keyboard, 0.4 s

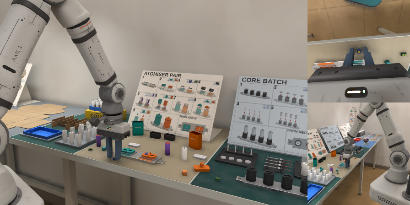R -138 388 903, 0 100 0, -88 0 48, 25. Base. Camera 1208, 0 21 98, 100 0 0

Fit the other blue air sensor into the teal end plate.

> f3 x15
